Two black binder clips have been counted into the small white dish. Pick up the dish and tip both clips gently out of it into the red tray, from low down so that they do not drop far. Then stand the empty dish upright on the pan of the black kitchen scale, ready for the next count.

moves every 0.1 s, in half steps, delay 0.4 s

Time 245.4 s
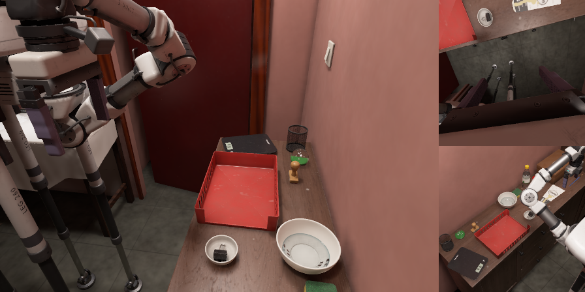C530 R445549341501600500484500401110e471534416

hold
R508512502501498498500
R519534506500494494500
R532558512499490489500
R541574515498486487500
R547586517499484485500
R551592519499482483500
R553596519500482481500
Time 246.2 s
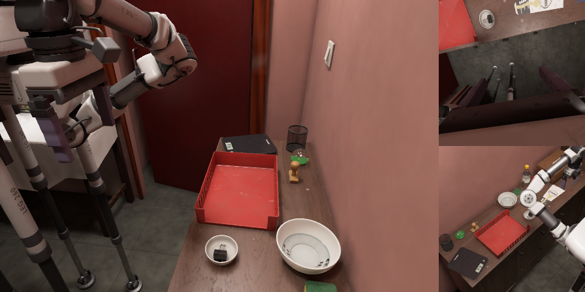C530 R448554341504600500487500401110e472535417

R552596521500482481500
R552594521502482482500
R553594519502482482500
R553594519502482482500
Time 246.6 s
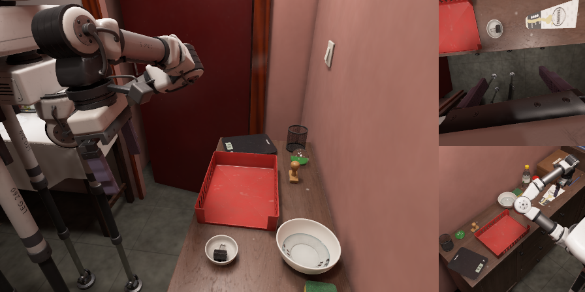C530 R458573345516599500499500400110e475543426

R552594521502482482500
R552592521504482482500
R550592520503482484500
R548590520503482484500
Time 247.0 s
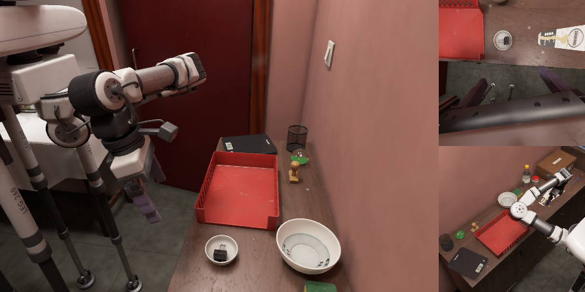C530 R470594349529596504513500401110e476549433

R546582519505484485500
R537568514504488487500e509528490
R529550509503490490500
R517530506502494494500
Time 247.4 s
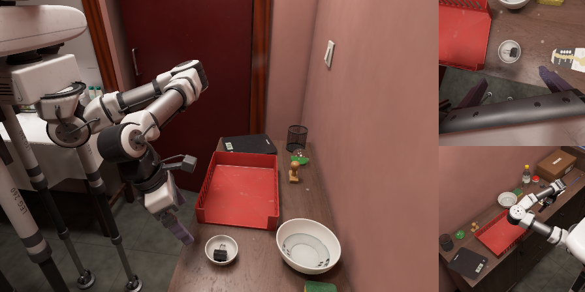C530 R481614354540591511526500403110e477554436

hold
R499502502
hold
R500500500
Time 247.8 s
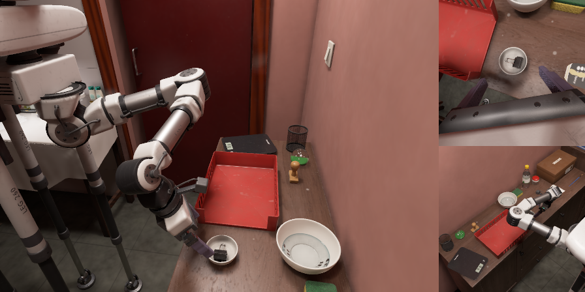C530 R489627357546587517535500406110e479560434

R508506501502500494500
R518518504504500489500
R529534509506500481500
R536546512510500476500
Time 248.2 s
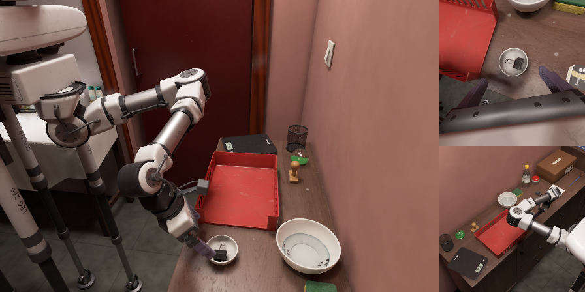C530 R489628357547587517535500406110e479560434

R536550512510500476500
R534550511507500479500
R529546509504500487500
R523538507502500492500
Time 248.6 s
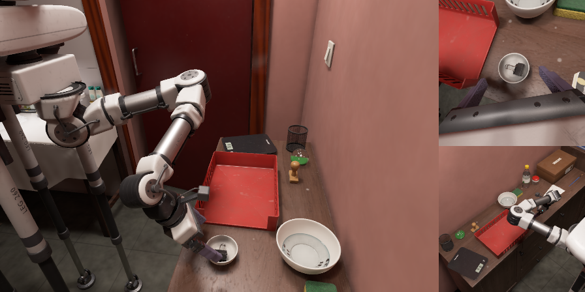C530 R493633358555581520535500406110e480561432

R513524504501500496500
R506510502
hold
R500500500
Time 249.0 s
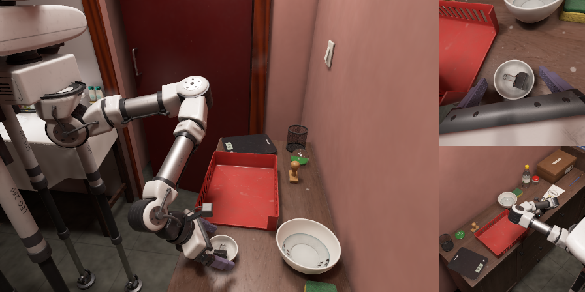C530 R500643360565572524535500406110e481564427

R500500500500500500466
hold
hold
hold
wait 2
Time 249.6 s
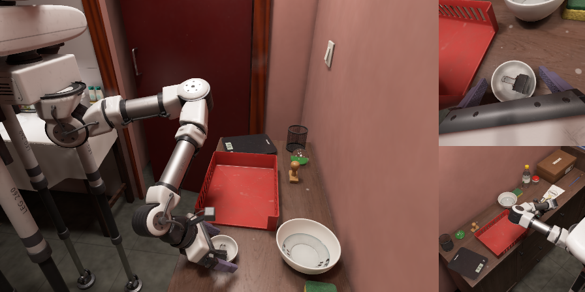C530 R502646361566571525535500406110e482566426

hold
R499486502500502500492
R499462504
R501440515500506500500e487462534
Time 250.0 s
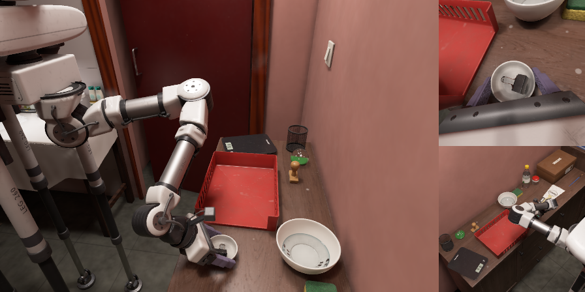C530 R502646361566571525535500406083e482566426

R505428529500512500500e477450558
R511432552500522500500e462442593
R515442572500530500500e443448623
R516458587500534500500e429482649
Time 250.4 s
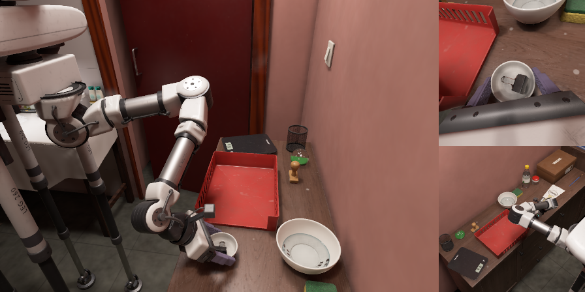C530 R502642361566571524534500406083e481563427

R518474594498536499500e408496660
R519486597498538499500e387500653
R517492598500540500500e371520645
R517498598500540500500e361520625
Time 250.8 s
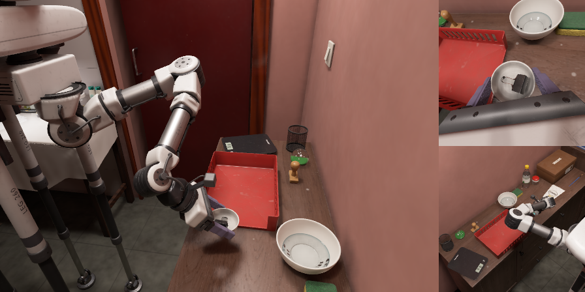C530 R504628371569571514520500402083e473552447

R519502599500538500500
R519506599503538503500e371492567
R517510598504538506500e388494548
R516514593505538504500e410492530
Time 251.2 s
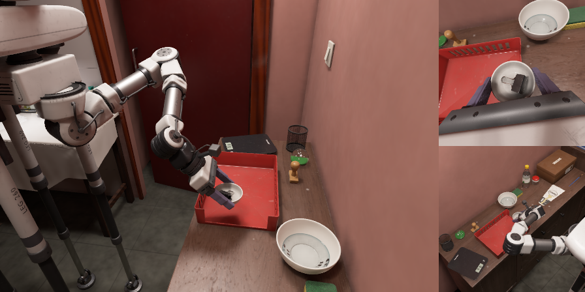C530 R508624392570571494491500400083e451553480

R516516587505534504500e436492517
R513514571506528502500e462496507
R511512552506522502500e480492502
R507508532506512502500e494494500
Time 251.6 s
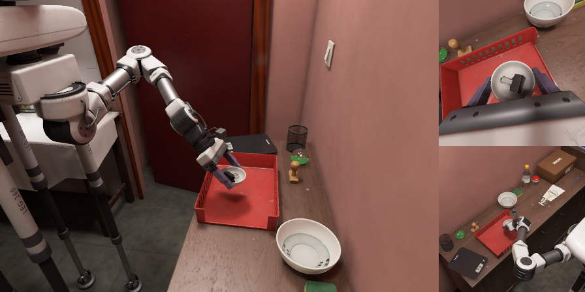C530 R512626413564573477464502407083e424553496

R502504513e498496499
Re500498500
hold
R500500500500502500500
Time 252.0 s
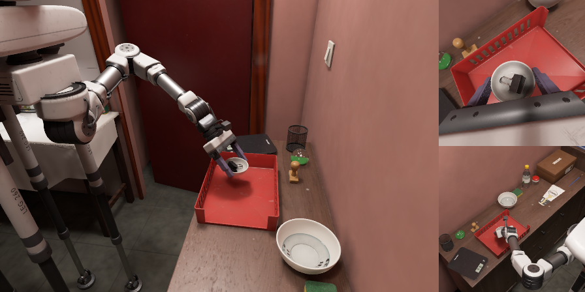C530 R514629429556576467445504417083e414551499

hold
R500502500502500501500
R497508501508500502500
R496514501515502507500
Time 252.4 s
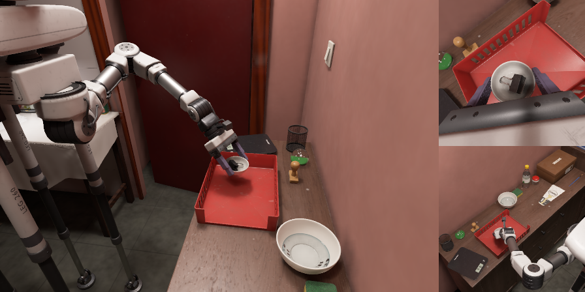C530 R515630431555577467444505418083e414551499

R497518501524502512500e534488486
R497520503529500516500e542500486
R499520504530500516500e549506486
R498518506533500515500e552506483
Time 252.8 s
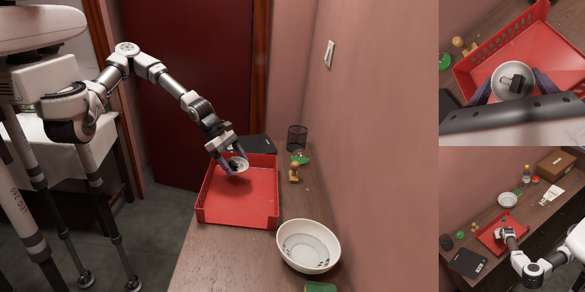C530 R514631431554578469443507418083e415550498

R496516505535500516500e555506480
R497514503535500516500e555504478
R499512504533502515500e559496469
R498510506532500517500e556498470
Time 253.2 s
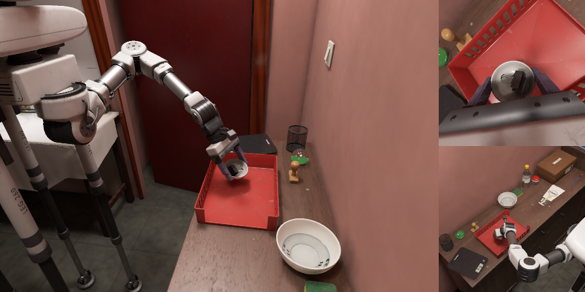C530 R514635432546587484441517421083e423550495

R496506505532500517500e557506468
R497504503531500514500
R497502503531500514500
R499498504531500514500e550502462
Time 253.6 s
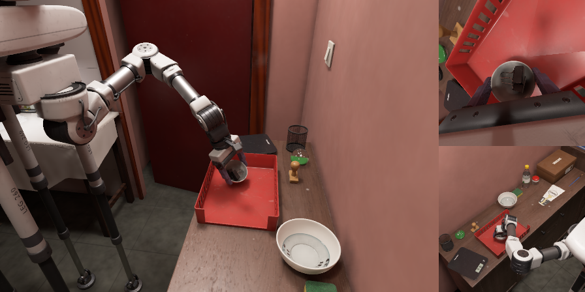C530 R514638433536593507439529427083e435550490

R499498504529500514500e545520471
R499498504527500513500
R499496504527500513500
R499496504527500513500
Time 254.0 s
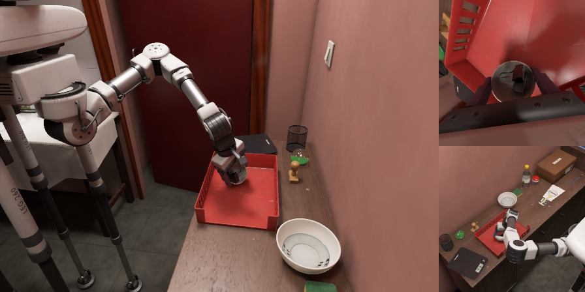C530 R513639433526592529435539435083e446549482

R499498504527500513500
R499496504527502513500
R499496502525502512500
R499496502524500512500
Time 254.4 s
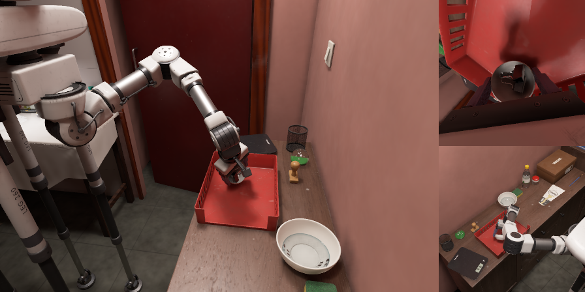C530 R513638434517586548431545443083e456551474

R499498502524500512500
R499496504524500512500e527498454
R499496502524500510500
R499496502524500510500
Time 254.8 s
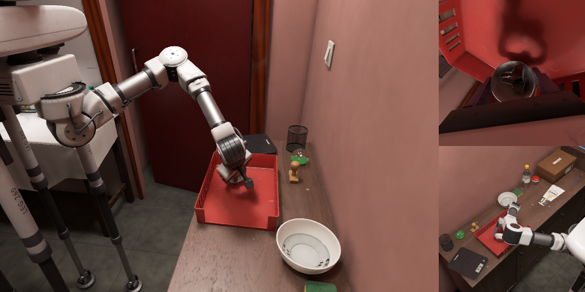C530 R513638435510576564426549453083e463551464

R499498502522500511500
R499496502520500511500
R499496502518500508500
R497496501517500507500
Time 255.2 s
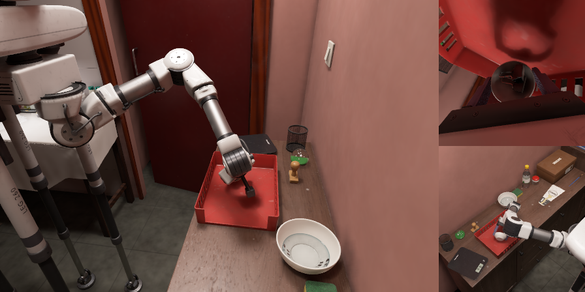C530 R512637435504564577422550462083e469551455

hold
hold
R501496503
R500482513493496496500
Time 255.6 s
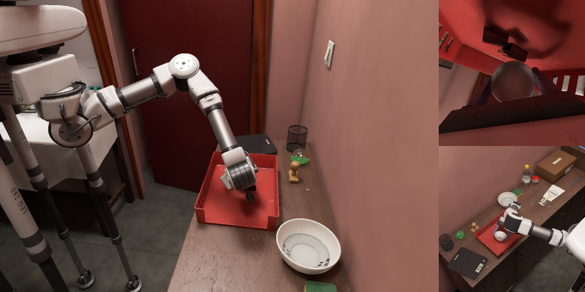C530 R512637436499552586419550469083e473554448

R502464526482492490500
R505450544470488484500
R509446556461486479500
R514452561456484475500e414468603
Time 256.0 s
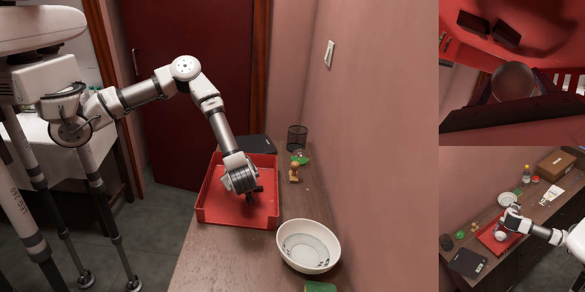C530 R512636436498548587418549471083e474554446

R518460562457480471500e412494604
R522472562457478469500e413494585
R526478561458478467500e416494572
R529482560459478466500
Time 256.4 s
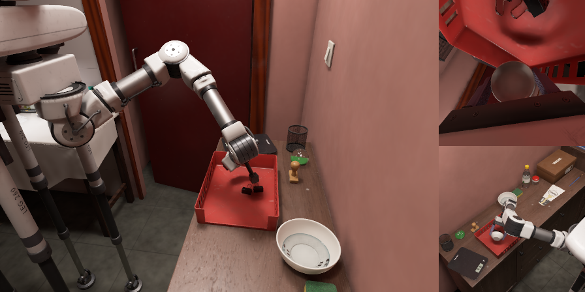C530 R513627444498565576426550455083e463544460

R529488560459478464500
R531492559462478462500
R532494557464478461500
R531496559467478460500
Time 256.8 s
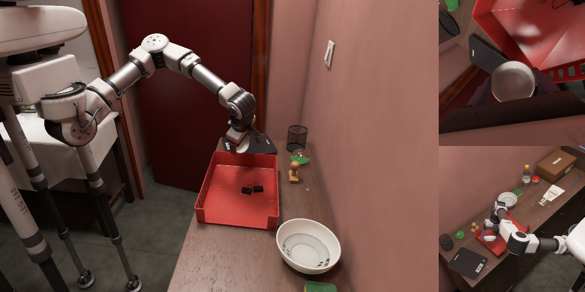C530 R518620458505586551446545429083e445542479

R533496561467476458500
R535498562469476459500
R535502562472478457500
R534512564474478456500
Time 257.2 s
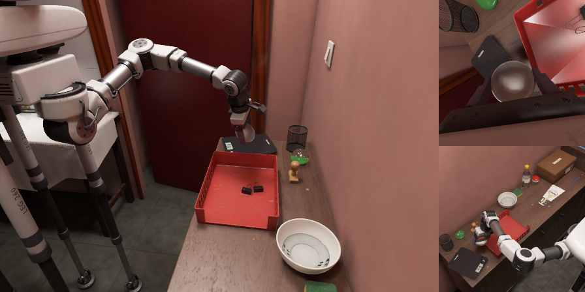C530 R524618471524593526470533410083e429548492

R533520565476480457500
R529542560482484465500
R522562549489488475500
R513570532494494486500
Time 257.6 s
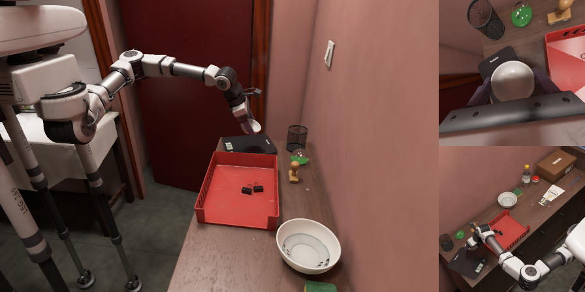C530 R532618484549587511494516402083e416559500

R506566519498498493500
R503556509499498497500
R503542505
R500530500
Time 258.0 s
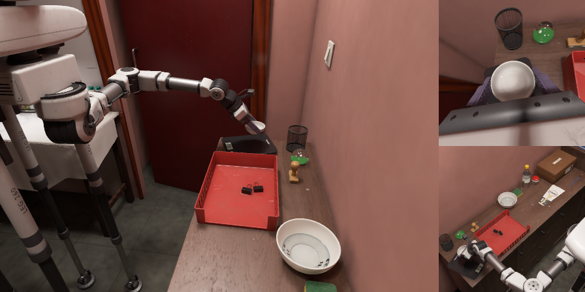C530 R538627497568573507508502400083e408575504

R498518499
R500510500
hold
hold
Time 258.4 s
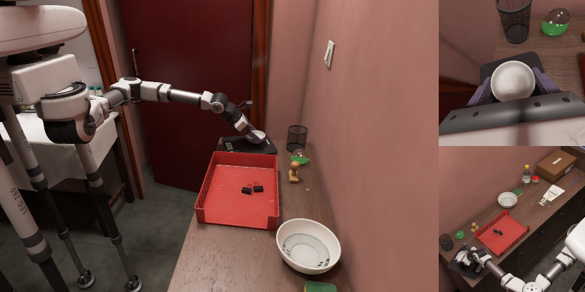C530 R539639500570571507510500400083e408583504

hold
R500498500500500500527
hold
hold
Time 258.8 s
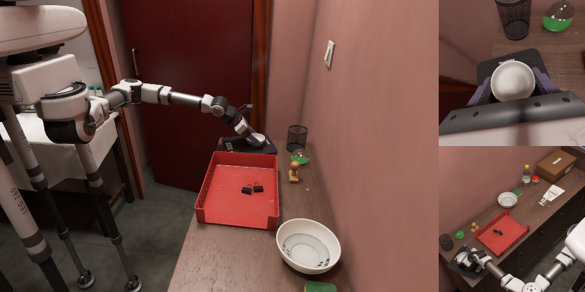C530 R539641500570571507510500400083e409585504

hold
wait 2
R494492498
R486474498e482494503
R476456496e473484504
